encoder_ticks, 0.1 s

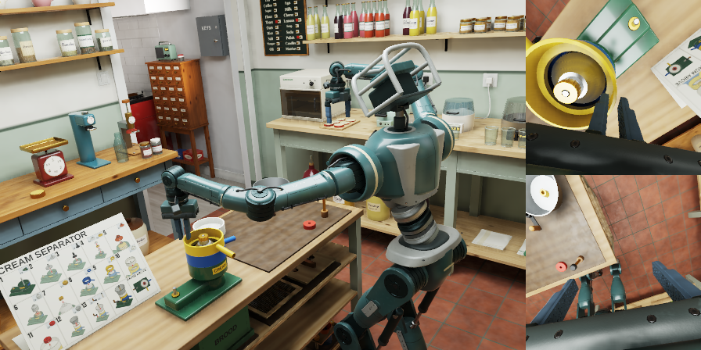R joints 138 33 -119 80 -52 98 -140, 476 -203 397, 0 0 -100, 0 -100 0, 110. L joints 74 77 -58 58 -101 102 -67, 403 651 198, 1 -1 -100, 72 69 0, 15. Torso joints 383. Base. Camera -813 1235 870, 74 -57 -35, -63 -77 -10
3615,2418,699,2959,1456,3160,455,110,2891,2928,1392,2713,896,3209,1282,15,383,0,0,2048

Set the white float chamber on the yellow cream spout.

3615,2418,699,2958,1456,3160,455,110,2930,2907,1403,2714,871,3252,1323,15,383,0,0,2048
